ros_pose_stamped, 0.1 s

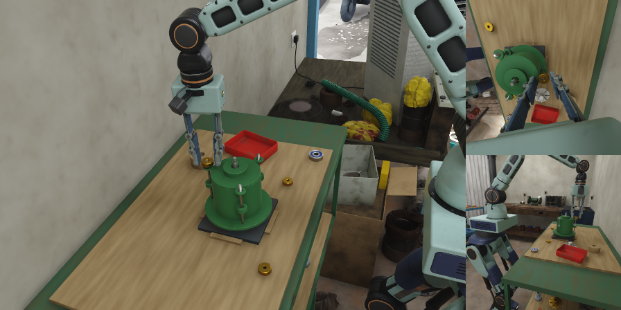R 564 91 177, 1 0 -100, 97 23 0, 35. Base. Camera 203 735 683, 35 -75 -57, -92 -37 -7
pose: {position: {x: 0.5641, y: 0.0913, z: 0.1769}, orientation: {x: 0.620, y: 0.784, z: 0.000, w: 0.003}}
gripper: {position: 0.0348}
base: {forward: 0.0000, left: 0.0000, turn_left: 0.000}

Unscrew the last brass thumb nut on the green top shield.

pose: {position: {x: 0.5641, y: 0.0913, z: 0.1759}, orientation: {x: 0.802, y: 0.597, z: -0.001, w: 0.003}}
base: {forward: 0.0000, left: 0.0003, turn_left: 0.000}
